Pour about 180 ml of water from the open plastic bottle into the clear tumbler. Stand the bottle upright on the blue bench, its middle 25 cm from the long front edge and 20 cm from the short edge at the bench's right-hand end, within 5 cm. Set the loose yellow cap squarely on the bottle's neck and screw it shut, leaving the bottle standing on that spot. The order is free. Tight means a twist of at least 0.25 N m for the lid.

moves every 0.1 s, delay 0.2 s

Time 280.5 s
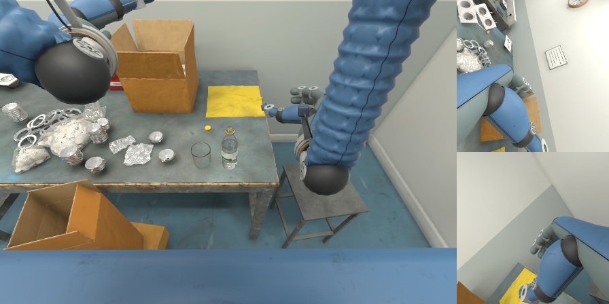C551 R540594380453533582586495552087t527516698i537630700m507630700r478631694e551475320 L434533391530495595591471470154t526517696i537333699m507332700r478331694e377459291

R477555474490490497500t500498500i500504500m500502500e506543524
R479555472491490496500m500502500
R480555471492490496500e494547520
R481554470492490496500e504550520
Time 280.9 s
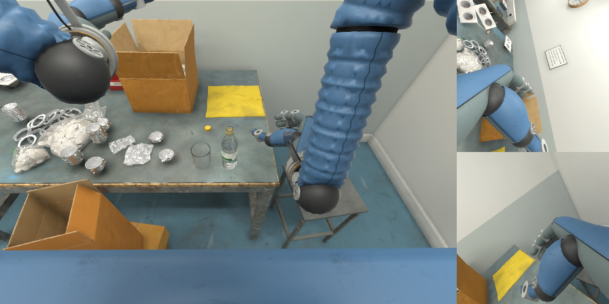C551 R531615371445545571579498562081t526522698i537628700m507629699r478631694e550492330 L434532391530495595591471470154t526517696i537333699m507332700r478331694e377459291

R482553472493492496500e503551518
R482547481494493497500
R480539494496495498500
R481528504
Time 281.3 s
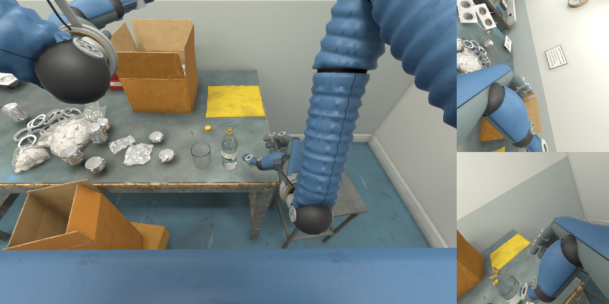C551 R524633362441552562572499569084t526520698i537629700m507630699r478631694e549509336 L434533391530495595591471470154t526517696i537333699m507332700r478331694e377459291

R484519508e503511504
R490510507e508506503
Re509502502
hold
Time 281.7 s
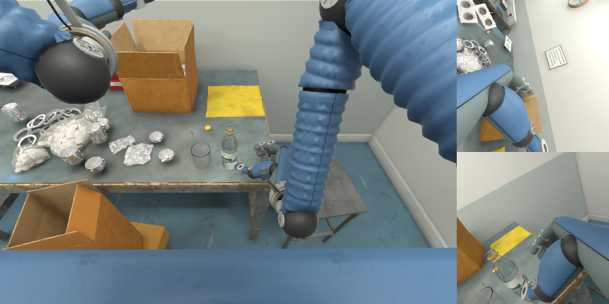C551 R519641364440554560570500571084t526520698i537629700m507630699r478631694e548515337 L434533391530495595591471470154t526517696i537333699m507332700r478331694e377459291

hold
hold
hold
hold
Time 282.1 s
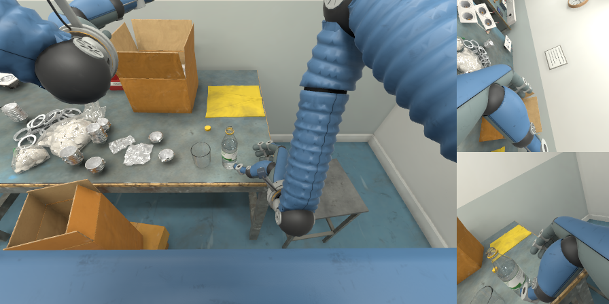C551 R518641364440554559570500571084t526520698i537629700m507630699r478631694e549516338 L434532391530495595591471470154t526517696i537333699m507332700r478331694e377459291

hold
R502498498
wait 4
R498501501
R495504504
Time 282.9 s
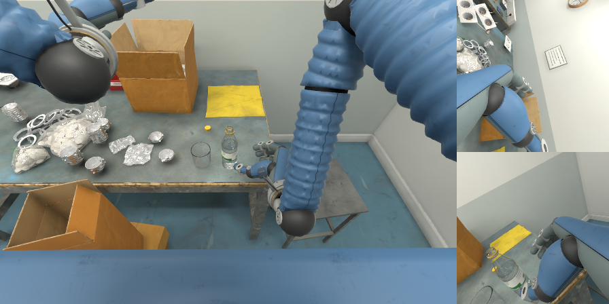C551 R518641364440554559570500571084t526520698i537629700m507630699r478631694e549516338 L434532391530495595591471470154t526517696i537333699m507332700r478331694e377459291

R490510509
R485514514
R480517519e500511503
R477518522e510517505
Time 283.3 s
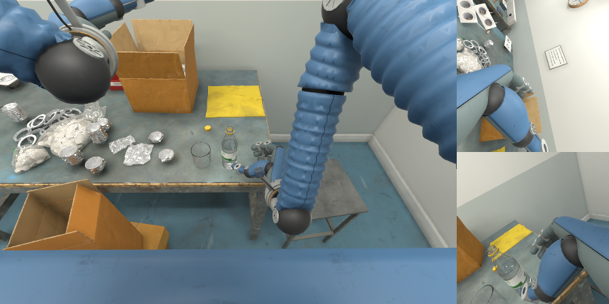C551 R516643366440554559570500571084t526520698i537629700m507630699r478631694e549517338 L434532391530495595591471470154t526517696i537333699m507332700r478331694e377459291

R476516522e511515505
R477513523e508511504
R478510522
R479507520t500505500i500496500m500496500r500496500
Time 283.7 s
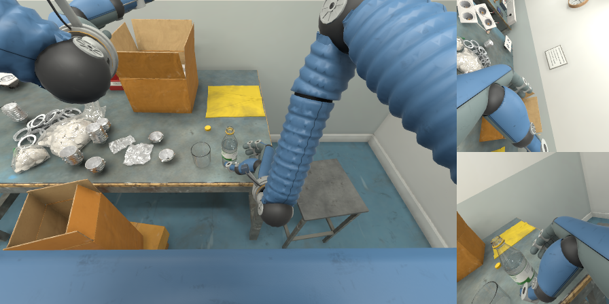C551 R509649373440554559571500571084t526520698i537629700m507630699r478631694e550522339 L434532391530495595591471470154t526517696i537333699m507332700r478331694e377459291

R482505516t500506500i500495500m500495500r500495500
R487503512i500495500m500495500r500495500
R493501507t500504500i500495500m500495500r500495500
Rt500504500i500495500m500495500r500495500
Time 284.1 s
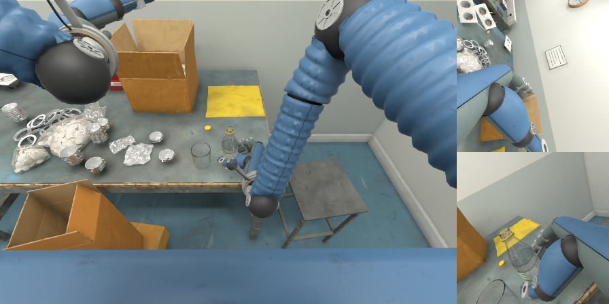C551 R502653380440554559570500571075t527524698i537625700m507626699r478627694e549525339 L434533391530495595591471470154t526517696i537333699m507332700r478331694e377459291

Ri500495500m500495500r500495500
Rt500504500i500495500m500495500r500495500
Rt500504500i500495500m500495500r500495500
Rt500504500i500495500m500501500r500495500
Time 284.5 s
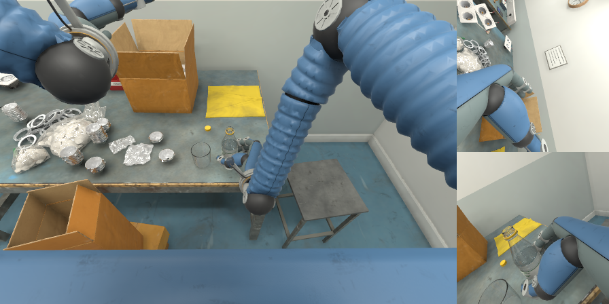C551 R501653381440554559570500571065t527529698i537619700m507620699r478621694e549525339 L434533391530495595591471470154t526517696i537333699m507332700r478331694e377459291

Rt500504500i500499500r500495500
Rt500504499i500498499m500498499r500495500
Rt500512498i500493499m500494499
Rt501520496i500487498m500492499
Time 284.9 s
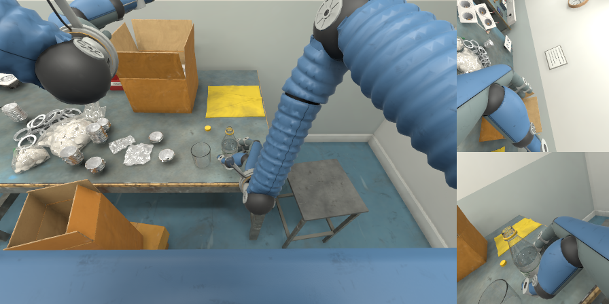C551 R501653381440554559570500571060t527532698i537617700m507620699r478614694e549525339 L434533391530495595591471470154t526517696i537333699m507332700r478331694e377459291

Rt501521496i500486498
Rt502522495i500485497m500491498r500498500
Rt502522496
R501498499
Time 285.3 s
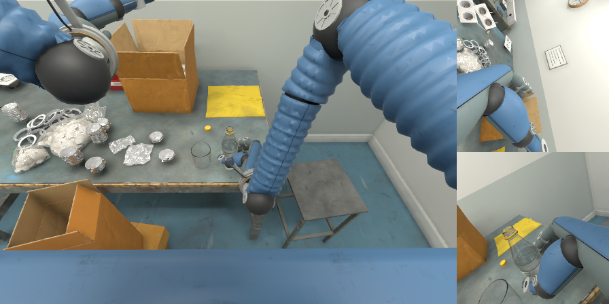C551 R501653381440554559570500571055t527535697i537614700m507617700r478612694e549525339 L434533391530495595591471470154t526517696i537333699m507332700r478331694e377459291

R501494499r500496499
R500488499
R500479499500500500500
R501472499
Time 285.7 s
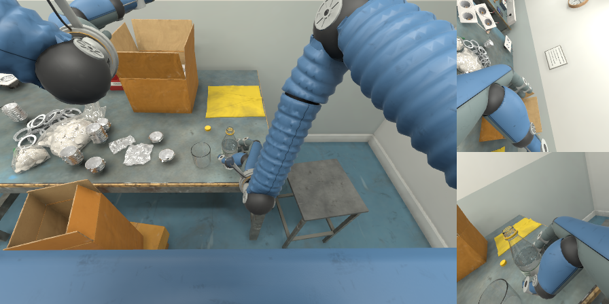C551 R501653381440554559570500571054t527535698i537614700m507616699r478610694e548525339 L434533391530495595591471470154t526517696i537333699m507332700r478331694e377459291

R501472499
R501477498
R501485499
hold
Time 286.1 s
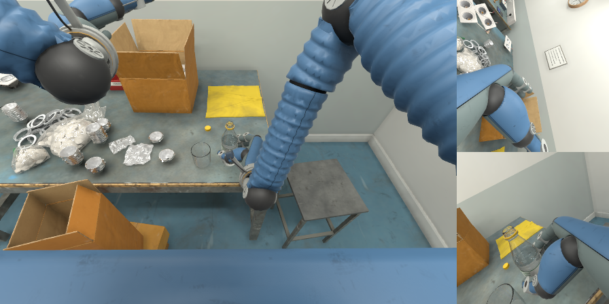C551 R501645381441555559571500571054t527535698i537614700m507616699r478610694e550518338 L434533390530495595591471470154t526517696i537333699m507332700r478331694e377459291

hold
R501497499
hold
hold
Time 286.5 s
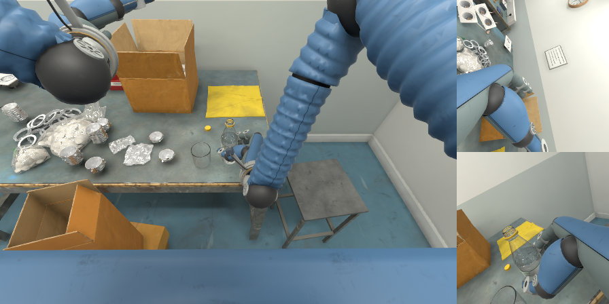C551 R501643381440555559570500571054t527535698i537614700m507616699r478610694e550515338 L434533391530495595591471470154t526517696i537333699m507332700r478331694e377459291

hold
R501498501500498498500
R501498502501497497500
R500498505502495494500
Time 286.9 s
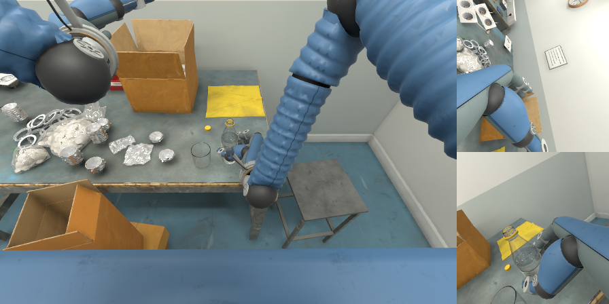C551 R501643381440554559570500571054t527535698i537614700m507616699r478610694e550515338 L434533391530495595591471470154t526517696i537333699m507332700r478331694e377459291

R500498506502493492500
R499497509503491488500e496494497
R500497511504489486500e503494499
R499497513505487484500e503493499
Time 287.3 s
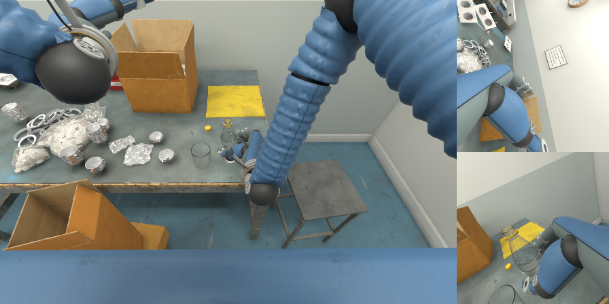C551 R500644383441558556564493576054t527535698i537614700m507616699r478609694e548513337 L434533391530495595591471470154t526517696i537333699m507332700r478331694e377459291

R499497513505485483500e505493499
R499498514505485482500e508493500
R498497514505485482500e503492498
R498497514505485482500e495490496
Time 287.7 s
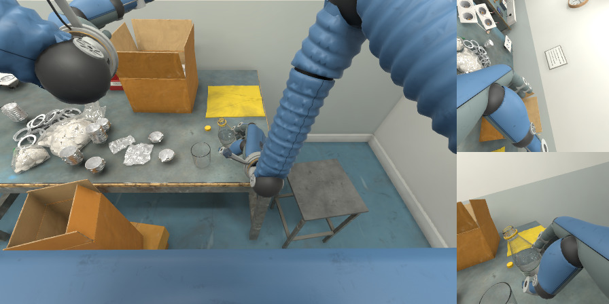C551 R500644387443565550551480584054t527535698i537614700m507616699r478609693e549511336 L434532391530495595591471470154t526517696i537333699m507332700r478331694e377459290

R498497514505485482500e496490496
R498497513505485482500e502493498
R499498514505486482500e501493498
R498498513505486482500e504494499
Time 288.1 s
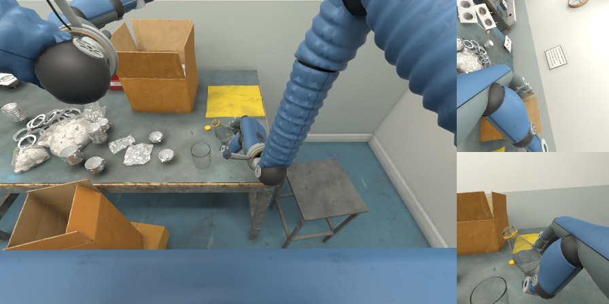C551 R499645392450575544527465590054t527535698i537614700m507616699r478609693e549507335 L434532390530495595591471470154t526517696i537333699m507332700r478331694e377459290

R498497514505486482500e505495499
R497498513505485482500e501494498
R497497513505485482500e502494498
R497497513505485482500e501495498
